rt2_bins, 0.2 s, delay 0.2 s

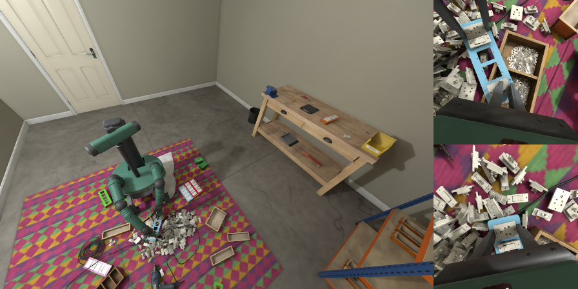R 584 -20 63, 0 0 -100, -50 -87 0, 55. L 425 55 68, 14 -31 -94, -91 -41 0, 16. Base. Camera 1136 317 1864, -60 35 -72, 44 90 7

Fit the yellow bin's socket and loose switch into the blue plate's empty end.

0 128 128 126 129 128 128 101 128 128 128 128 128 128 218 128 128 128
